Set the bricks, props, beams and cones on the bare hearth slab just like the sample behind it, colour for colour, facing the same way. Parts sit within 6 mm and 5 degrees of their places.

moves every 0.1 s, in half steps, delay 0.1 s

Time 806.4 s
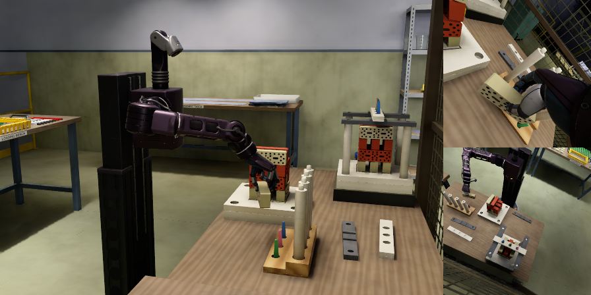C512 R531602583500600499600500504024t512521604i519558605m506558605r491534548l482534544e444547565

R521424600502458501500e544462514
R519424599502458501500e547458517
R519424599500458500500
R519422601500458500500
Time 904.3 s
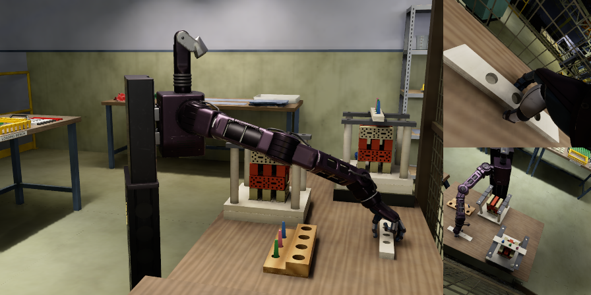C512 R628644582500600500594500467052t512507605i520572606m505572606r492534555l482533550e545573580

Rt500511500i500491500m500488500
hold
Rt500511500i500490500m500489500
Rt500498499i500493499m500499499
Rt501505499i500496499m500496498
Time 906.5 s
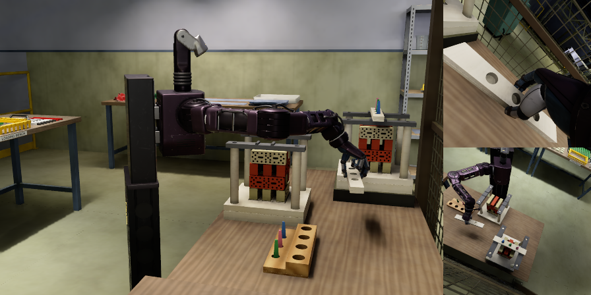C512 R606599608500600499598500482034t513515605i520562605m506562606r492534548l482534543e535552564

R441408569502490501500e498434510
R441408569502490501500e498422516
R441410569499488502500r499501499e495416522
R443410569499488502500e490408528
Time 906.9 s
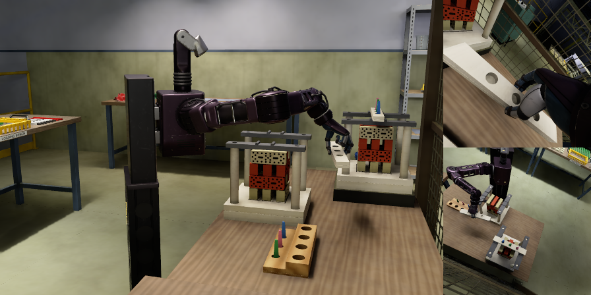C512 R595583621501600500599500488034t513515605i520562605m506562606r492535547l482535543e535540565

R444410568499488502500e485402535
R444410568500490500500e478400538
R449428559500492500500e476416536
R461462542500494500500e483444525
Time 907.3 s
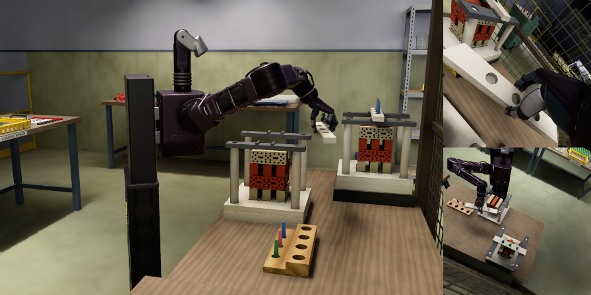C512 R585566634500600500600500496034t513515605i520562605m506562606r491536547l482535542e532522572

R477490525e492472514
Re498490506
R496498505
R497496503500498500500
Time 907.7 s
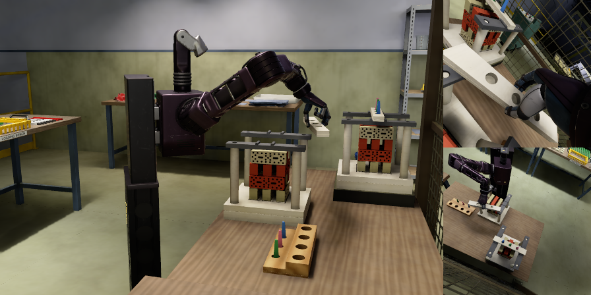C512 R581564638500600500600500498034t513515605i520562605m506562606r491536547l482535542e530514576

hold
hold
hold
B497507495
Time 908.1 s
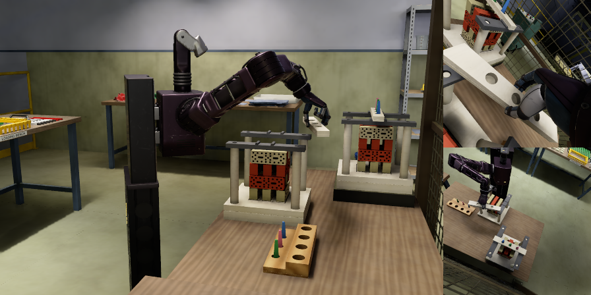C512 R581564638500600500600500499034t513515605i520562605m506562606r491536547l482535542e530514575

B492518487
B486532477
B482543469
B478552462
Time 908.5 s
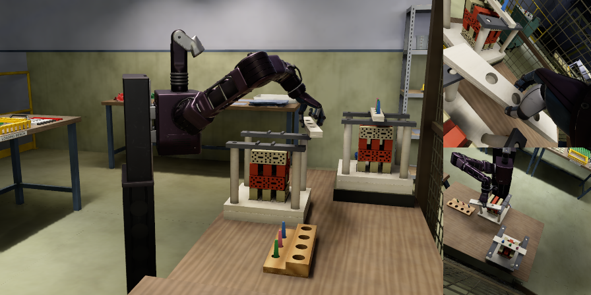C512 R575564639500600500600500494034t513515605i520562605m506562606r491536547l482535542e523514579

B476557459
B475560457
B477558458
R499496502 B479553462
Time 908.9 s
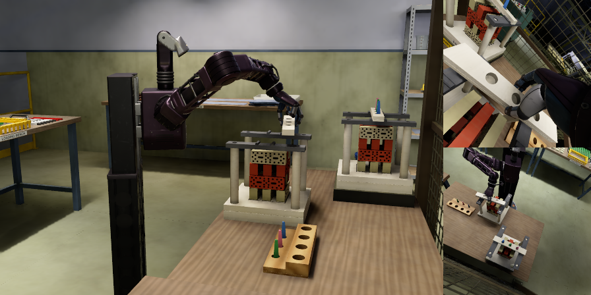C512 R557564647500600500598500482034t513515605i520562605m506562606r491536547l482535542e500514591

B481546467
B485535475
B491521484
B496509493
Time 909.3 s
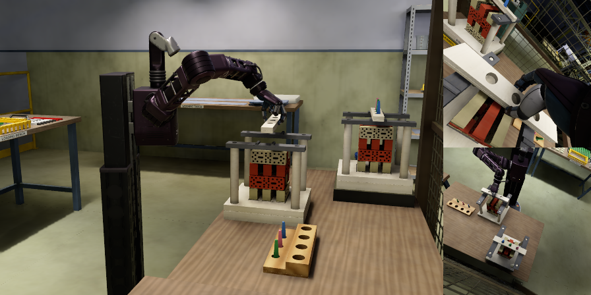C512 R545564653500600500597500474034t513515605i520562605m506562606r491536547l482535542e482515604

hold
hold
hold
hold
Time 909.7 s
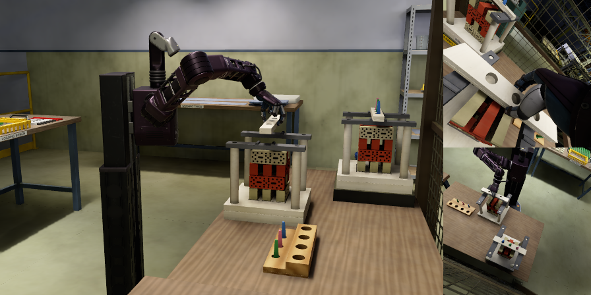C512 R545564652500600500596500473034t513515605i520562605m506562606r491536547l482535542e480515605

hold
hold
hold
R497506501
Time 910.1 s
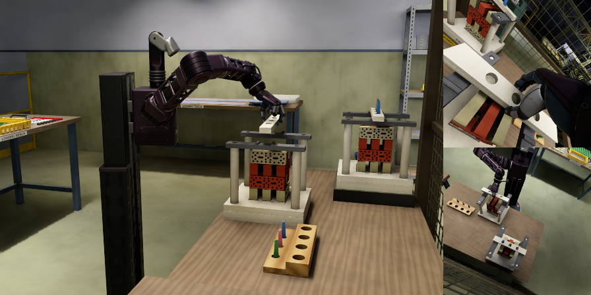C512 R545564653500600500596500473034t513515605i520562605m506562606r491536547l482535542e480514605

R497516501
R497522501
R497520501
R497512501
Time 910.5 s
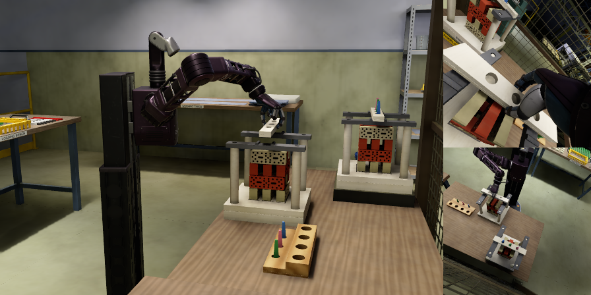C512 R545568652500600500596500473034t513515605i520562605m506562606r491536547l482535542e480516605

hold
hold
hold
hold
R497504503
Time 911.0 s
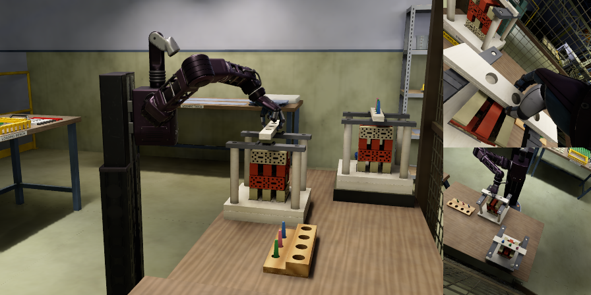C512 R544569652500600500596500473034t513515605i520562605m506562606r491536547l482535542e481517605

R496512505497502501500
R494518504497502503500
R496516505497500503500
R497514503
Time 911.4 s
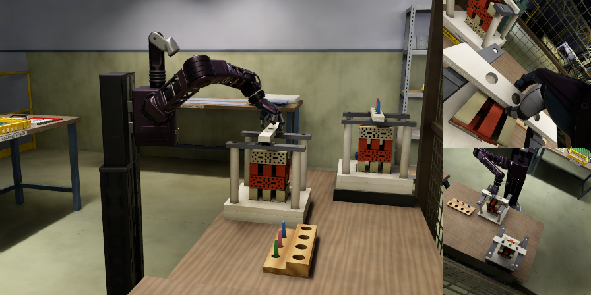C512 R544572653499600499596501472034t513515605i520562605m506562606r491536547l482535542e482517605

R497512503
R499510502
R499508502
hold
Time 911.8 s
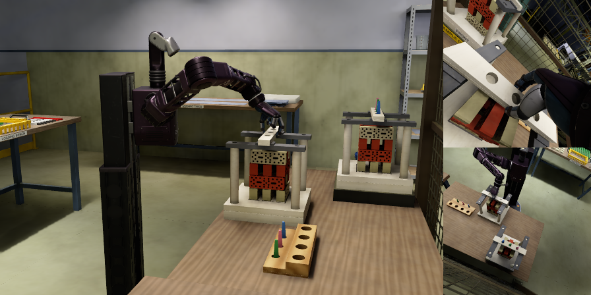C512 R544575653498600498596501473034t513515605i520562605m506562606r491536547l482535542e483518605

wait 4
R498500504t501515497i499493499m500493498
Rt500499500i500499500m500499500
Rt500498500i500502500m500502500
Rt500496500i500504500m500504500
Rt500491500i500510500m500510500r500500501l500500501
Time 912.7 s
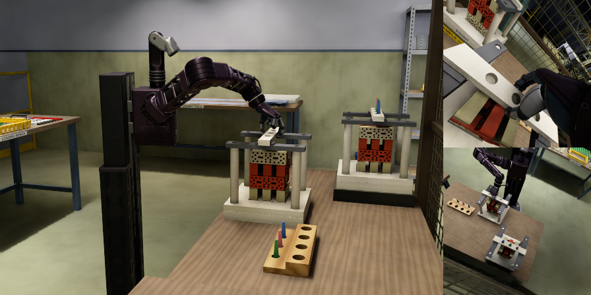C512 R544576653499600498596501473038t513513605i521563606m506563606r491536547l482535542e483519605

Rt500493500r500498505l501498504
Rt500497500i500505500m499505500r500499504l500499503
Rr501498504l501498505
R497490501t500501500r500500504
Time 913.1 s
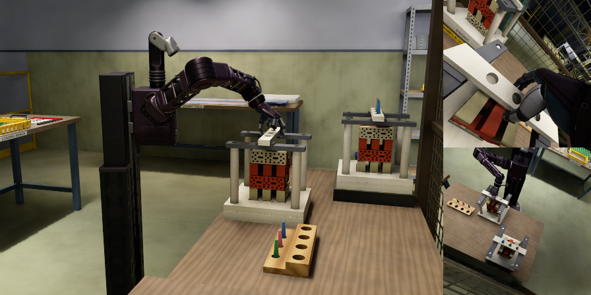C512 R544576653498600498596501473054t513506605i521572606m506572606r491534550l482534545e483519605

R498474499l501499503
R497456501500498500500r500500503e483482499
R497444503500492500500i499499500l500500501e478478500
R492448503500484500500r500500501
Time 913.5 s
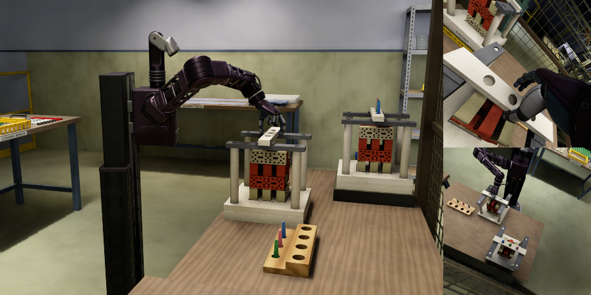C512 R544572652498600498596501473053t513506605i521572606m505572606r491534555l482533549e482517605

R488462504500472500500
R483478504500466500500
R483488504500462500500
R482492506501460498500
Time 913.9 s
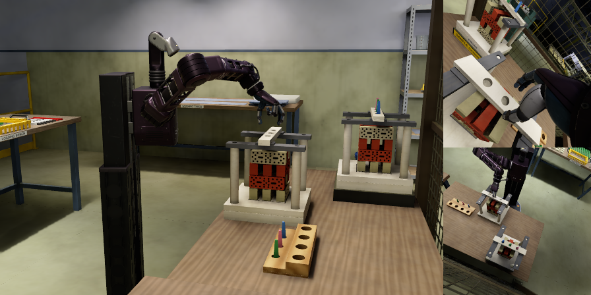C512 R542564653499600498599501489053t513506605i520571606m505572606r492534555l482533550e477516602

R482494506500460500500
R482496506500462500500
R482496506502462501500
R482496506502460501500
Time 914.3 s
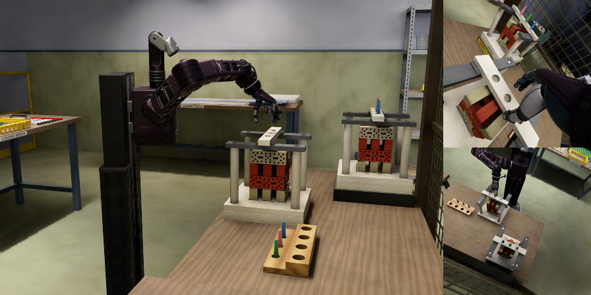C512 R539563653500600498599501515053t513506605i520571606m505572606r492534555l482533550e474521598

R483496504502460501500e484518482
R485498505500462500500
R484498506500462500500
R482498506500462500500
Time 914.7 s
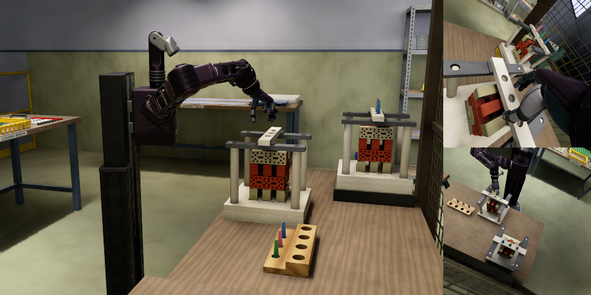C512 R536562654500600499591500541053t513506605i520571606m505572606r492534555l482533550e471524594

R483496504500460500500
R483496504502460501500
R482498506502460501500
R482498506500462500500
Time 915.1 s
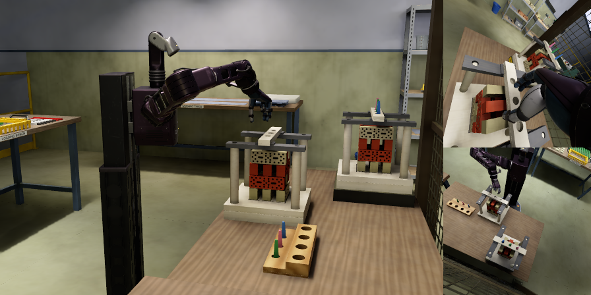C512 R533561654500600499577500563053t513506605i520571606m505572606r492534555l482533550e470528592

R482498506500462500500
R485496505500466500500
R488498504500472500500
R492498503500480500500
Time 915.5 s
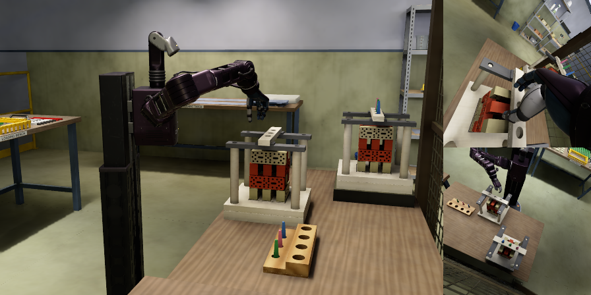C512 R529561655501600500559500580053t513506605i520571606m505572606r492534555l482533550e470531591

Re499496502
hold
hold
hold
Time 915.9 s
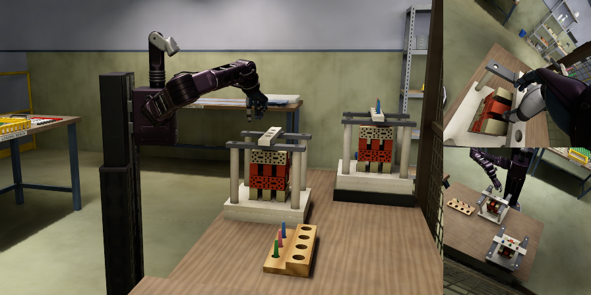C512 R529561655501600500552500585053t513506605i520571606m505572606r492534555l482533550e470530591

hold
hold
R499500502
R499502502
R499502502499500502500
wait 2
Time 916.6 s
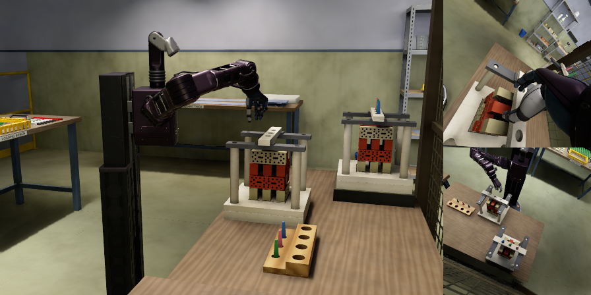C512 R529561655500600500552500585053t513506605i520571606m505572606r492534555l482533550e470530591

hold
B502495500
B505486500
B508475500
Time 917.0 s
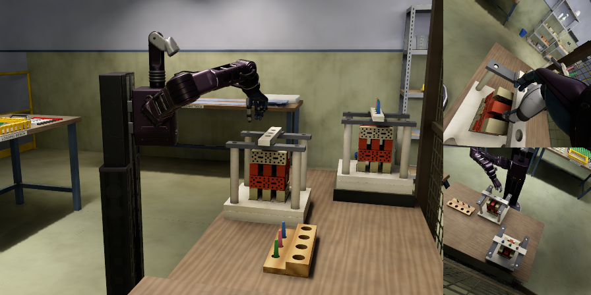C512 R529561655500600499552500585053t513506605i520571606m505572606r492534555l482533550e470530591

B511465500
B514457500
B516451500
B517445500
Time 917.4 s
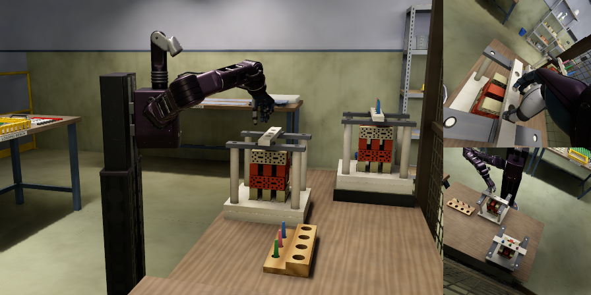C512 R534561638500600500552500585053t513506605i520571606m505572606r492534555l482533550e474530577

B519441500
B520439500
B519440499
B518443499
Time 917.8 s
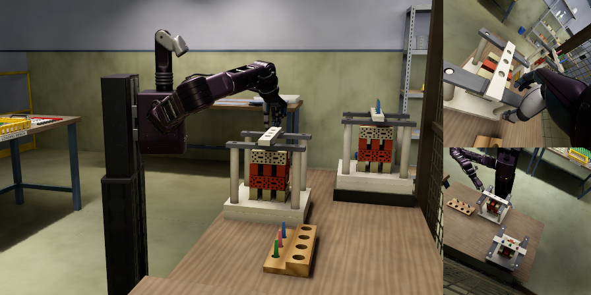C512 R541561613500600500552500585053t513506605i520571606m505572606r492534555l482533550e482530553

B517447500
B515453500
B513460500
B510470500
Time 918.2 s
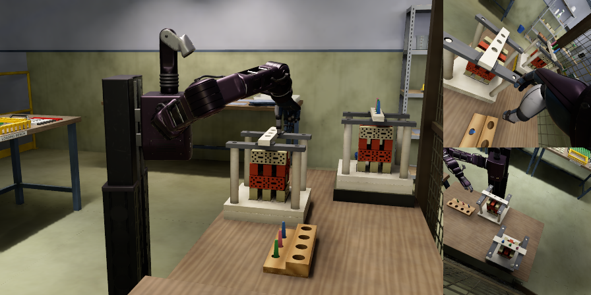C512 R548561592500600500552500585053t513506605i520571606m505572606r492534555l482533550e488530531

B507479500
B503490500
hold
R496498505
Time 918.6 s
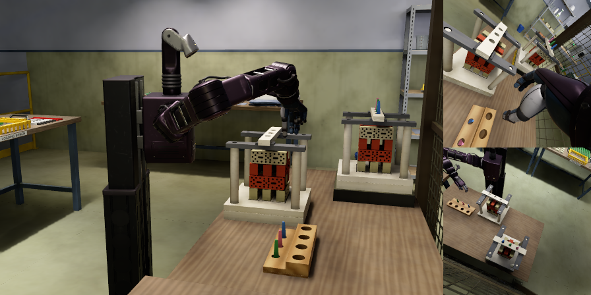C512 R550561584500600500552500585053t513506605i520571606m505572606r492534555l482533550e492530521

hold
hold
hold
hold
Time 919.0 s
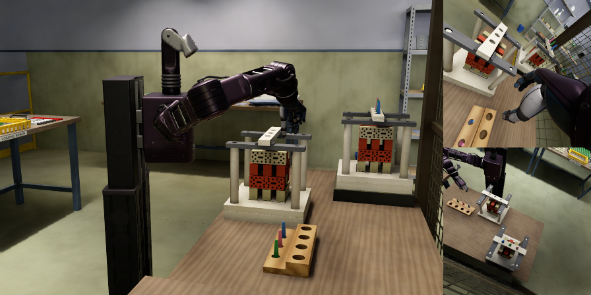C512 R550561585500600500552500585053t513506605i520571606m505572606r492534555l482533550e491530521

hold
R497522501500492500500t500502500i500499500m500497500
R497548497500484500500t500511500i500490500m500488500
R497578492500474500500t500511500i500490500m500488500
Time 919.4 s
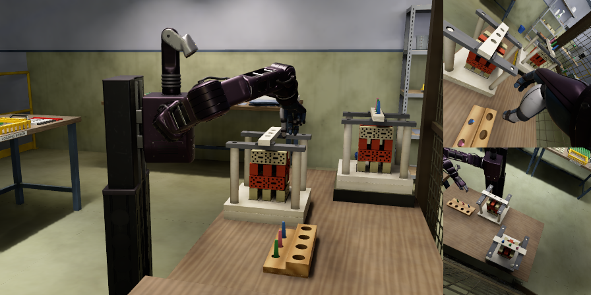C512 R549564585500600500550500587050t513508605i520571606m505570606r492534555l482533550e491531521

R495596491500466500500t500510499i500490499m500494499
R495608491500462500500t500503499m500496499
R493612491500460500500t500503500e510538496
R495614491500460500500t500503500i500498500m500497500
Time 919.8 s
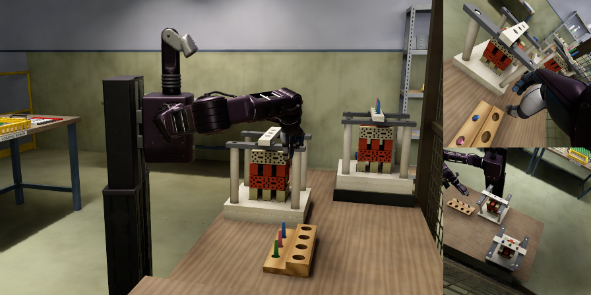C512 R549582583500600500529500596029t513518604i520559605m505560605r492534555l482533550e493539519

R493612491500460500500t500502500i500500501m500499500
R493614491500460500500t500507499i500496500m500496499r500500499
R493610491500462500500t500499500i501500500m500501500r500501500
R495608491498462499500t500498501i500501500r500500501e530538512
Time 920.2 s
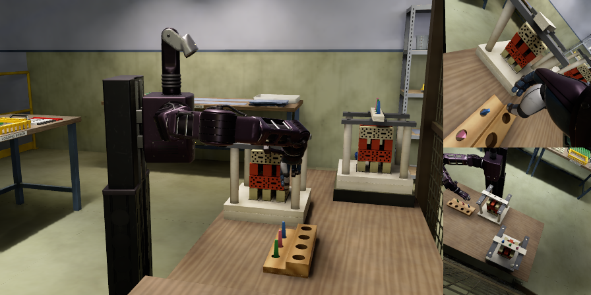C512 R548604581499600500503500600021t513523604i520557605m505557605r492534555l482533550e497547520

R495600491499464497500t500497501m500502501r500500501e531534515
R496580494499470497500e528528516
R495558496500480500500e521520513
R496530498500490500500e512512507
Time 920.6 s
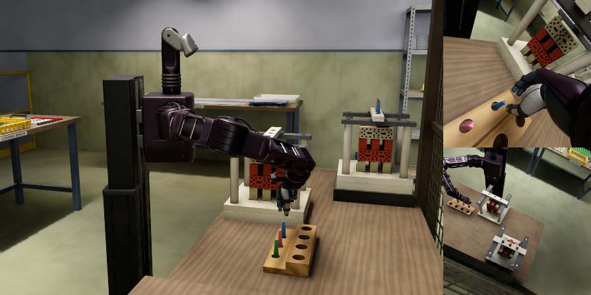C512 R547623579500600500481500598026t513520605i520558606m505559605r492534556l482533550e503554523

R497510501e506504502
R499500502e497500501
Re497500501
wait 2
R500518500
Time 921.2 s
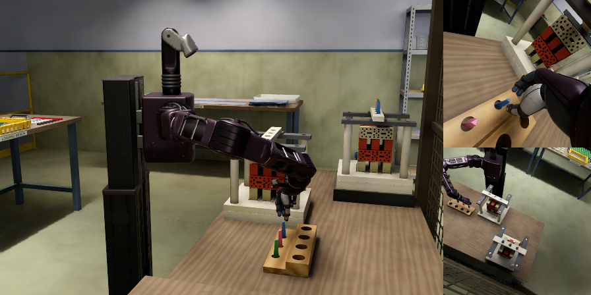C512 R547625579500600500478500598026t513520605i520558606m505559606r492534556l482533550e504555524

R500538500
R499556502
R499558502
R499550502
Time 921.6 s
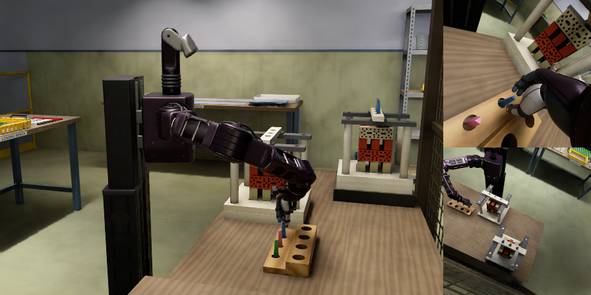C512 R547631578500600500478500598026t513520605i520559606m505559606r492534556l482533550e505558525

R499536502
R499518502
hold
hold
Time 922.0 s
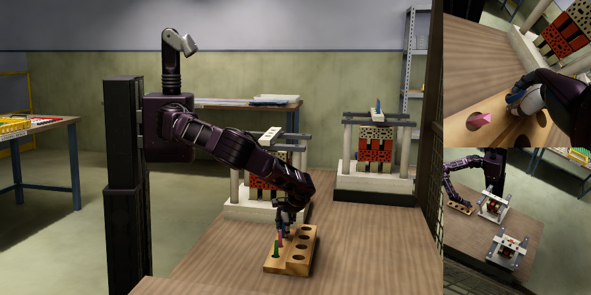C512 R547639578500600500478500598026t513520605i520559606m505559606r492534556l482533550e507562526

hold
Rt500507500i500494500m500494500
hold
Rt500506500i500494500m500494500
Rt500506500i500494500m500494500
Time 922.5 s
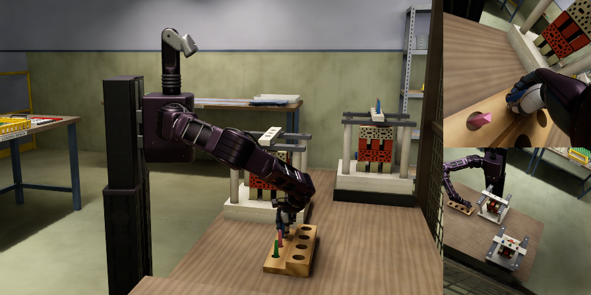C512 R547639578500600500478500598015t513526605i520553606m505554606r492534556l482533550e507562526

Rt500504500i500496500m500496500
Rt500505499i500497499m500497499r500500499l500500499
Rt500501499l500500501
Rt500504499i500497499m500498499l500500499
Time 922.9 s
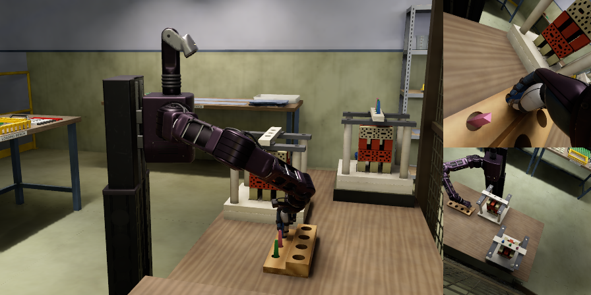C512 R547639578500600500478500598006t513530605i520549605m505549605r492534556l482533550e507562526

R499490502r500500498
R499472502l501500498
R498448504r500500498l501501498
R499426508m500499500r500501498e488462488
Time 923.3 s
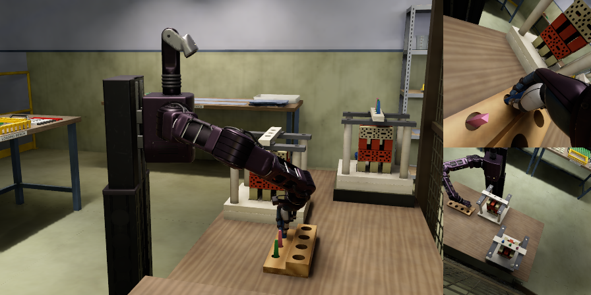C512 R547636578500600500478500598003t513532604i520547605m505548605r492534554l482533548e506561526

R498410516e489458489
R497400529e492454494
R494392541e494454498
R492390544e497454501
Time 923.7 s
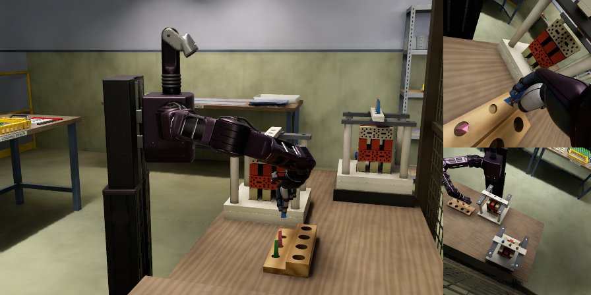C512 R547619582500600500478500598003t513532604i520547605m505547605r492535552l483534547e504554524

R493386549e503450508
R493386549
R494388550500498500500
R493386549
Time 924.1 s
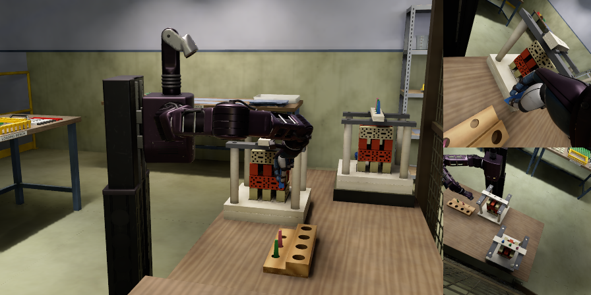C512 R545597591500600500478500598003t513532604i520547605m505547605r492535552l483534547e505544525

R493388549e512448522
R492388551e513444527
R491392557e515442532
R491398568e520444541
